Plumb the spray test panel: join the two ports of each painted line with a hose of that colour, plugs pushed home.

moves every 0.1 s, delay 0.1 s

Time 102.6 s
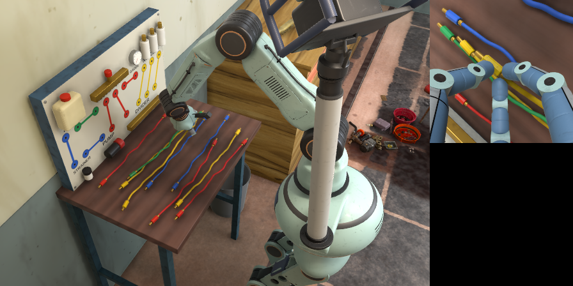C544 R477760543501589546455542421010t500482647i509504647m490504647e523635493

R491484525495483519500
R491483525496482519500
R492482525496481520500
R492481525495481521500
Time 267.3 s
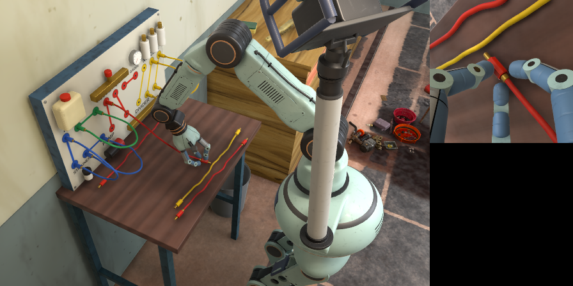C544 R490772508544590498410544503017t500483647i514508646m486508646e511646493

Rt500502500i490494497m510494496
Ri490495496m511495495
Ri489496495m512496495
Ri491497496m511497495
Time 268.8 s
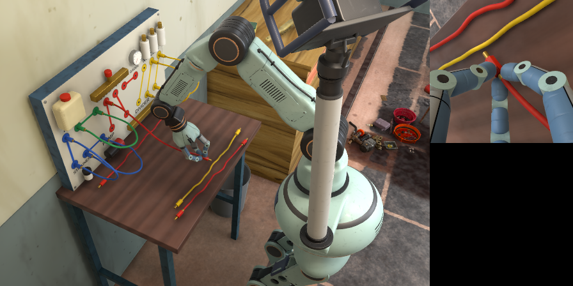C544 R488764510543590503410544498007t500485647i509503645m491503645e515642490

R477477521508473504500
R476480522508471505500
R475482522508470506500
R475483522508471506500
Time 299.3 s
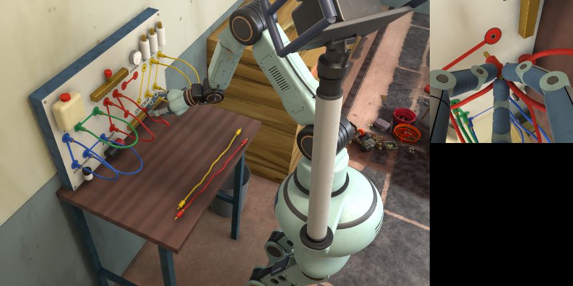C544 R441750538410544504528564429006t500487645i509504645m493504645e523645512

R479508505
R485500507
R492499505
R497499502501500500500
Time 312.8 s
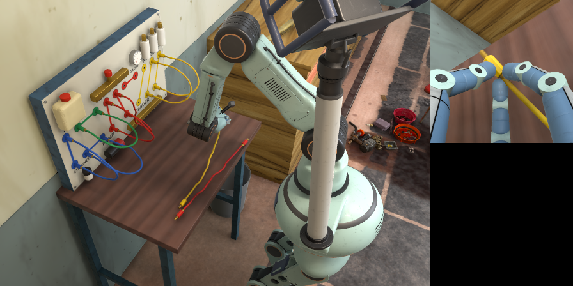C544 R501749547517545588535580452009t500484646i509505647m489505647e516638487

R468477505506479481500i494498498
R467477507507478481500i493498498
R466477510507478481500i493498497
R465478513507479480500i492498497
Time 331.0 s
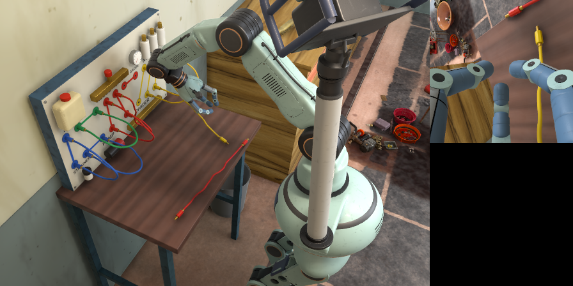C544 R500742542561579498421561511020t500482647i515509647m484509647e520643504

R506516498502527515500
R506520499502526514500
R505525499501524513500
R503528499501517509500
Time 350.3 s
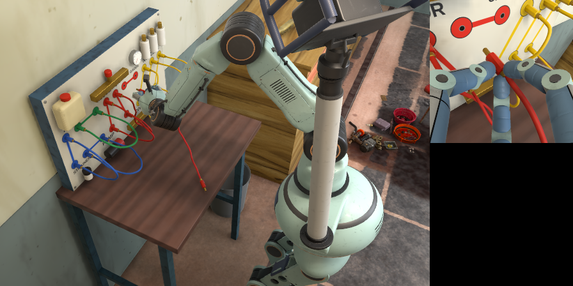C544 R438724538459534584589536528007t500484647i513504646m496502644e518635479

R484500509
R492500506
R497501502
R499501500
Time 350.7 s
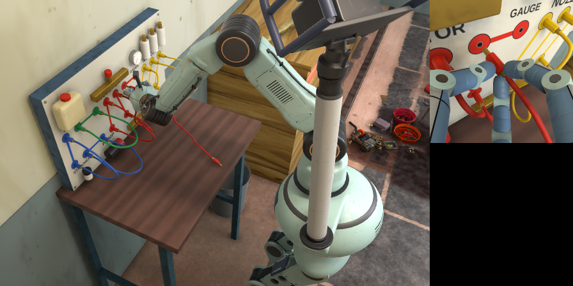C544 R434724541458535584589536529007t500484647i513504646m496502644e516637481

hold
hold
hold
hold
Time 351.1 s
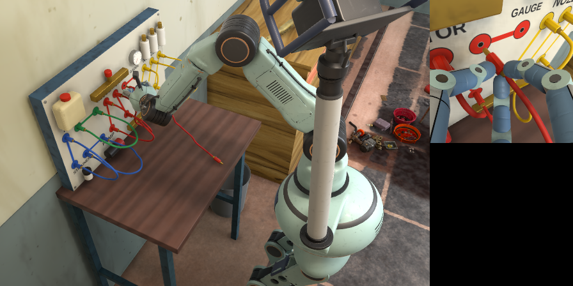C544 R434724541458535584589536529007t500484647i513504646m496502644e516637481

hold
R498500501
R496501502
R496501503
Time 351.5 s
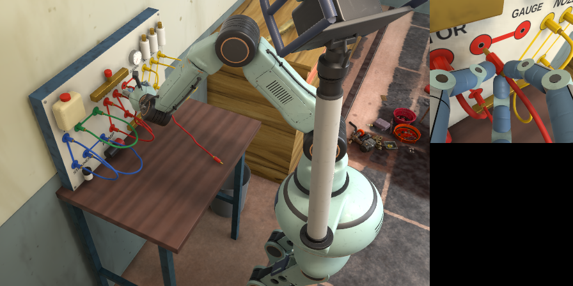C544 R433724541458535584589536529007t500484647i513504646m496502644e516637481

R495500503
R495499503
R495500503
R496500502
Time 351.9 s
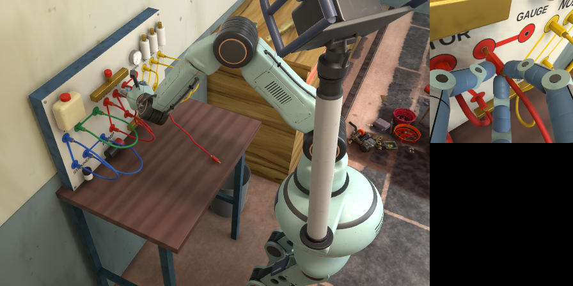C544 R431724542458535584589536529007t500484647i513504646m496502644e515639481

R497500501
R498500501
hold
hold
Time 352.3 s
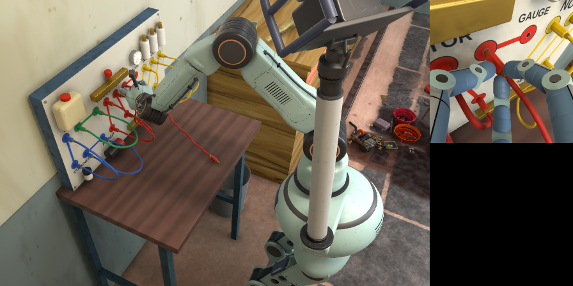C544 R430724543458535584589536529007t500484647i513504646m496503644e515639481

R497500502
R495500502
R494500502m504497496
R492500503m505496495
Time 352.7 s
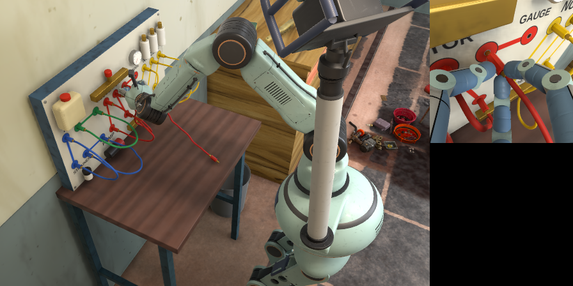C544 R429724543458535584589536529007t500484647i512505646m495503644e514639482

R492499503m506494494
R492499503m511491491
R491500504
R490500505m511490492
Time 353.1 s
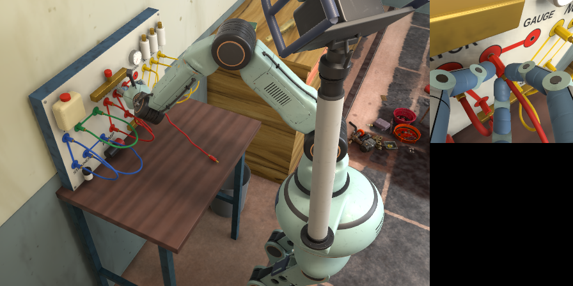C544 R428724543459535584589536528008t500484647i511507645m494505644e513640482

R490500505
R490500505
hold
R492501503
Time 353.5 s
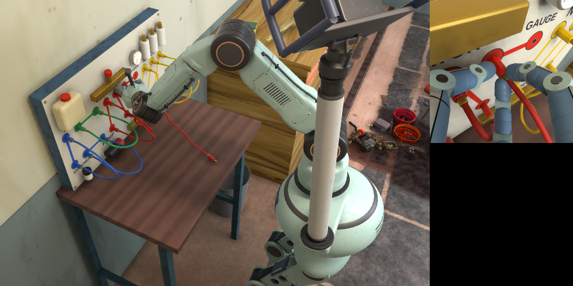C544 R427724544459535584589536528009t500484647i511508646m494506644e513641482

hold
hold
R493501503t500498500i505501501m488504503
R494501503i506502502m486504504
R496501503i507501501m485504504
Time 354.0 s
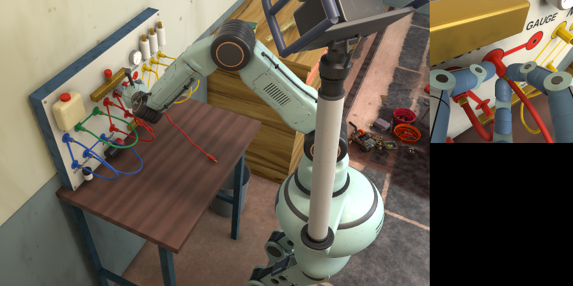C544 R427723544459535584589536529014t500483647i512510646m491507645e513641482

R501501501m490503502
R504500499i503497500
R506499496i499499500m498501500
R505497494i498500500m504499499
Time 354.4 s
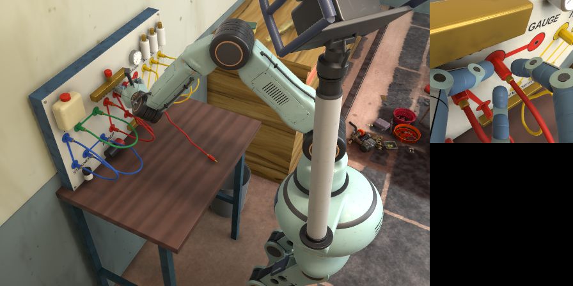C544 R427724544458535584589536529026t500482647i518509647m478511648e514640482

R504497492i497500500m506498499
R504497490
R505496488500499500500
R508494485
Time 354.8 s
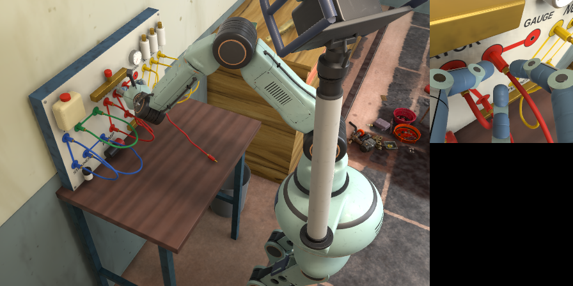C544 R429722540458535584588536529021t500482647i516509647m483509647e516637480

R512492483500502501500m501500500
R519491482499509506500
R523489483499517511500
R524493487499523514500
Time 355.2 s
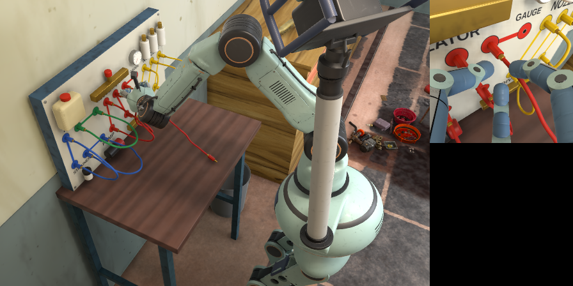C544 R438718532465532588588544519020t500482647i515509647m484509647e518634475

R523498491499526516500
R522503494499526517500
R522506495499526517500
R522508496499526516500
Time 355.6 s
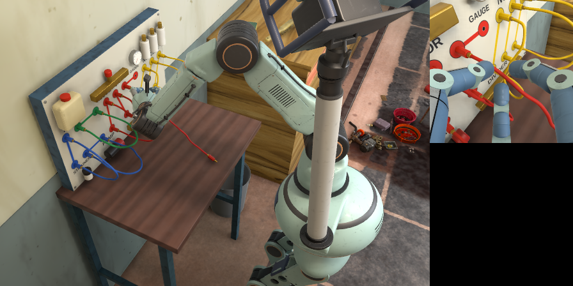C544 R447718530489529595577563490020t500482647i515509647m484509647e514638472

R521509496499526516500
R521510496499526516500
R521511496499526516500
R520511496499526516500
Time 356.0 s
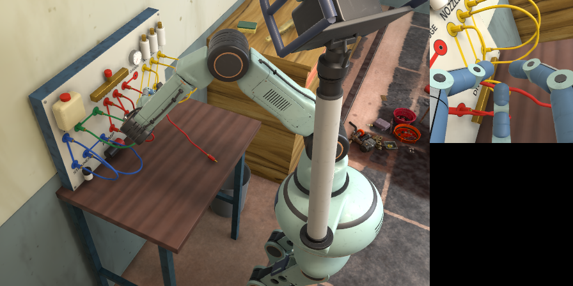C544 R458723528522533592546580461020t500482647i515509647m484509647e509643472

R519510496499525516500
R519510496500525516500
R520511496500526516500
R519511496499526516500
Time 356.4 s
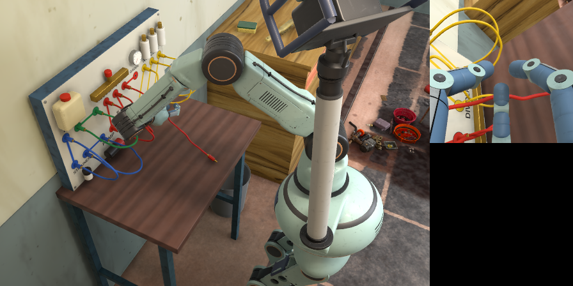C544 R467727526543540581513586450020t500482647i515509647m484509647e507647475

R518510497499526515500
R517510496499526515500
R516510496499526515500
R516510496499526515500
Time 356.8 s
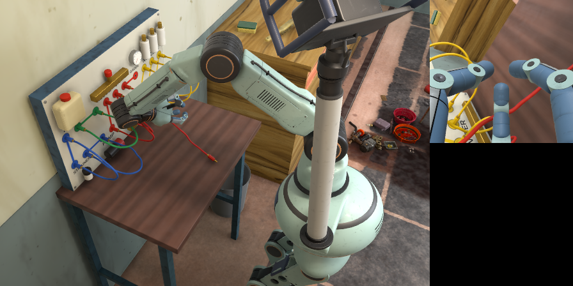C544 R475732523559554560474583452020t500482647i515509647m484509647e507647480

R515510496500526515500
R515510496500526515500
R514510496499526514500
R513509496499527514500
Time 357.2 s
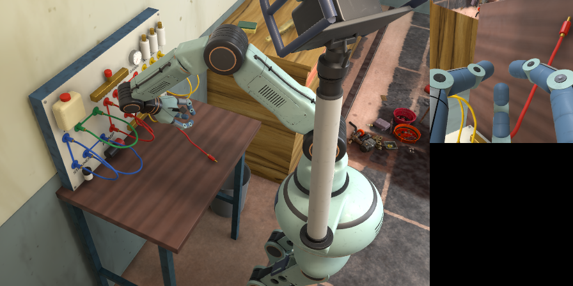C544 R482737521564568535440573469020t500482647i515509647m484509647e511643486

R513510496499527514500
R512510496499526514500
R511510496500526514500
R511511496500527514500
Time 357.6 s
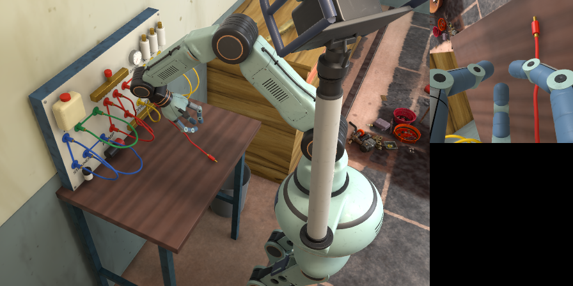C544 R487742518556583507417556501020t500482647i515509647m484509647e518638491

R511513496499527513500
R510517496499527513500
R509522497499526513500
R506526498500518509500
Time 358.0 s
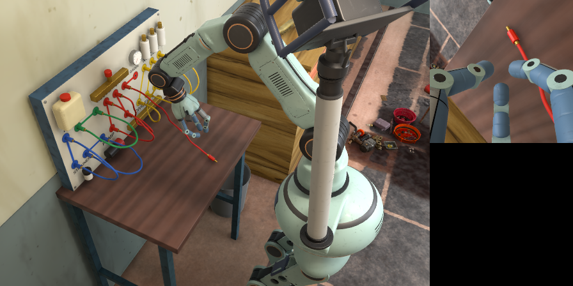C544 R491749516540591488415542531020t500482647i515509647m484509647e525634495

R502526499500508504500
R500521499
R500513500500499500500
R500505500
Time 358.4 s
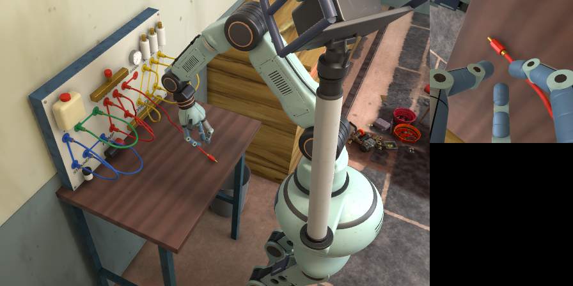C544 R492759515533593484417537541020t500482647i515509647m484509647e523637498

hold
hold
R502503499
R504507498500500499500
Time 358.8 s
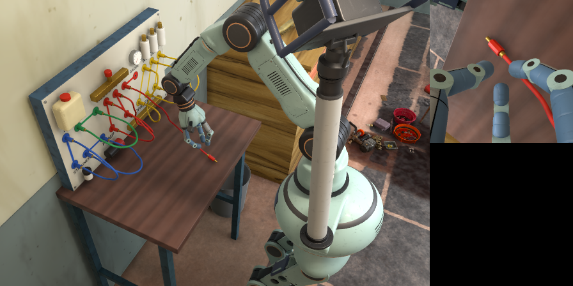C544 R492759515533593484416537541020t500482647i515509647m484509647e523637498

R507512497499500499500
R509515496499500499500
R510516496499501499500
R509516496499501498500
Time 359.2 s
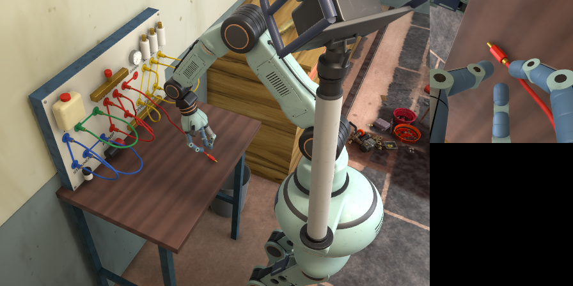C544 R495765514535592483417539540020t500482647i515509647m484509647e521639499

R505514497
R501511499
R500508500
R500505501
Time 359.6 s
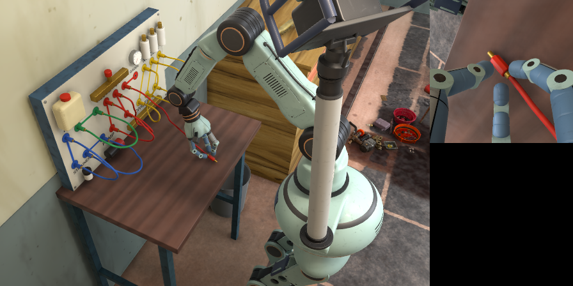C544 R497770513536592482418540541020t500482647i515509647m484509647e518642500

R499502501
hold
R500500500
hold
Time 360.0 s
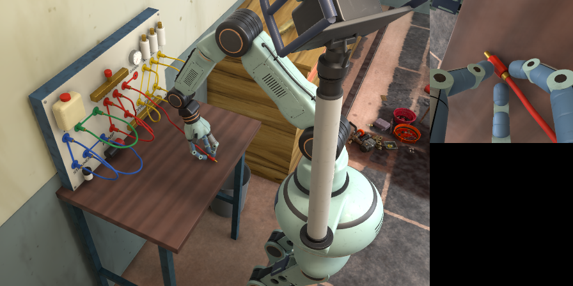C544 R497771513536592482418540541020t500482647i515509647m484509647e518643500

Rt500502500i494496501m506496501
Ri490494497m510494497
Ri489494495m511494496
Ri490494494m510494494
Rt500501500i486494492m513494492
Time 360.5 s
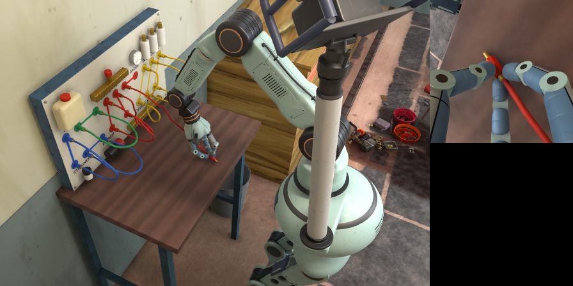C544 R497771513536592482418540541009t500484647i510504646m491504646e518643500

Ri486495492m514495492
Rt500503498
Rt500505498
Rt500506498m513496493
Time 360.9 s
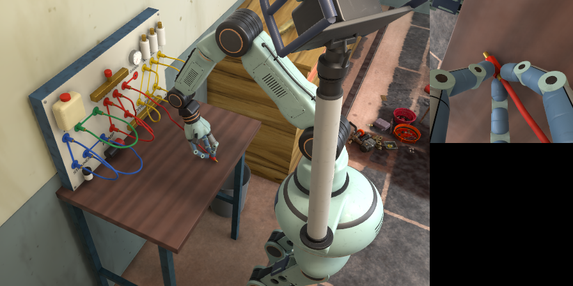C544 R497771513536592482418540541007t500483647i509503645m491503645e518643500

Rt500507498
hold
hold
R500498500t500500499
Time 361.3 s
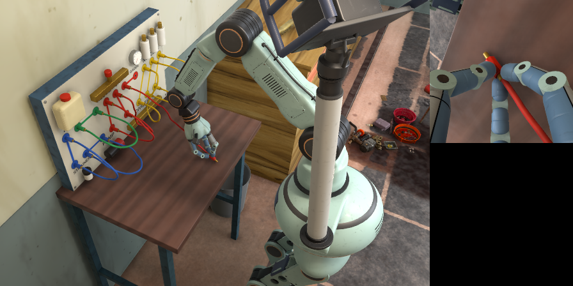C544 R497771513536592482418540541007t500485647i509503645m491503645e518643500

R500494500
R500487500
R499481500499502500500t500503498
R493473500496511500500t500504498
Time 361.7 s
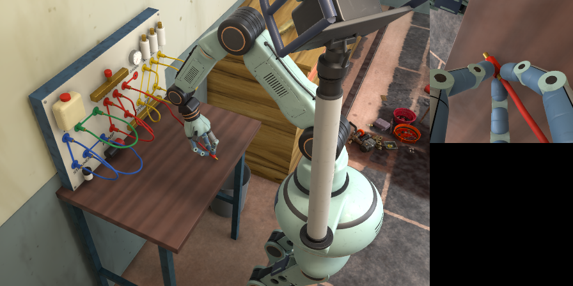C544 R496765513535591480419541543008t500483646i509502645m492503645e521640499

R486466500492521501500t500506498
R481465501490526502500
R478467503490528504500
R477469504492528506500
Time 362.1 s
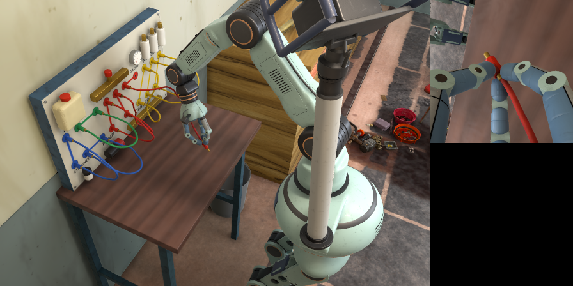C544 R487750513519588457439545565007t500484647i509503645m491503645e527636502

R476469504494528507500
R475469504495529508500
R475469506497529509500
R474468507499529510500
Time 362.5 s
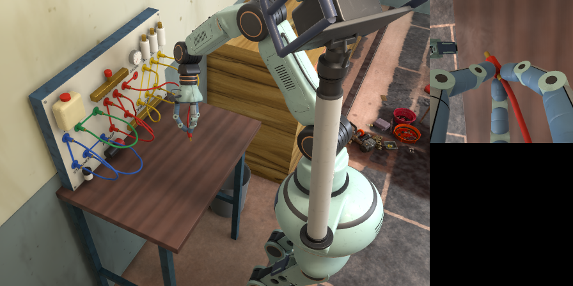C544 R477738514492586450462544582007t500484647i509503645m491503645e534630502

R474468507500528510500
R473468508501528509500
R473468509502529509500
R474469509503529509500
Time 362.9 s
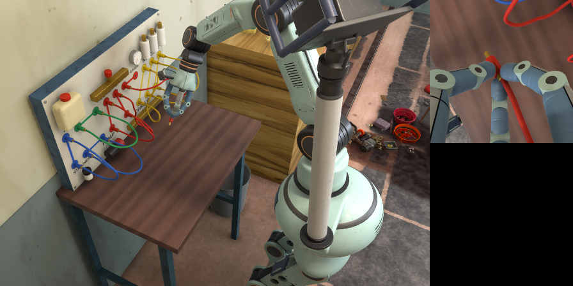C544 R464724518461584462495540592007t500484647i509503645m491503645e543623495

R475469510504528509500
R476469512506528509500
R477470513507528509500
R479472515507528510500
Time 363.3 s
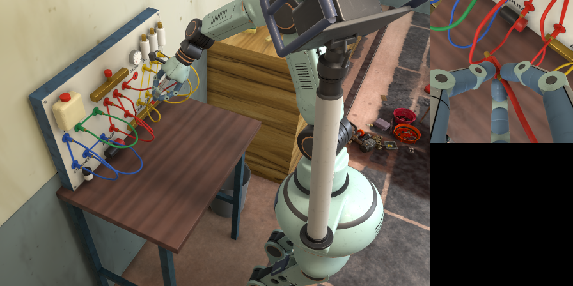C544 R452709525437578494533534588007t500484647i509503645m491503645e551617486

R482476518507528510500
R486479524508528510500
R491484529509527510500
R497489533510526511500
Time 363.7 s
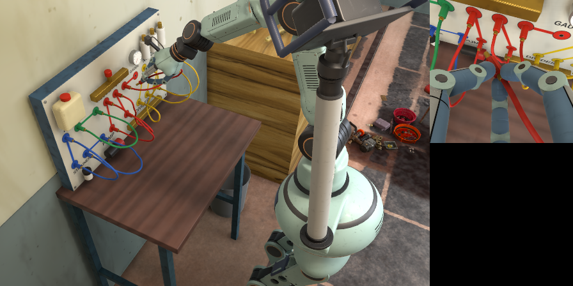C544 R446701535431568525559532574007t500484647i509503645m491503645e554615481

R502495536511526512500
R509506539512526512500
R514518540512526511500
R510532531512523511500
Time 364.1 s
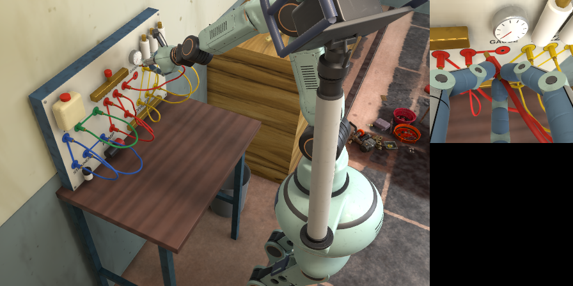C544 R449702552437549560578534553007t500484647i509503645m491503645e549617483

R505546520512520510500
R496551503510516509500
R488547490507511507500
R482529494
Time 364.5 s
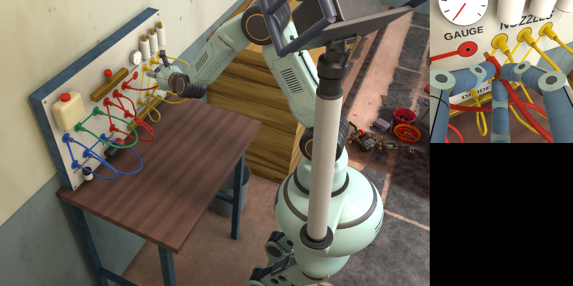C544 R449721555448532579583540538007t500484647i509503645m492503645e528630488

R480510505501502501500
R485501508
R491500505
R496499502500499500500
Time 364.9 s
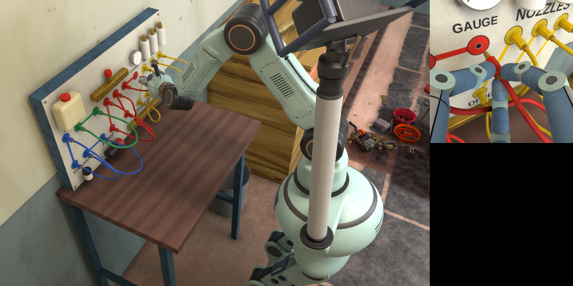C544 R442723557449531581584540537007t500484647i509503645m491503645e522634490

hold
hold
hold
R497500501
R495500501
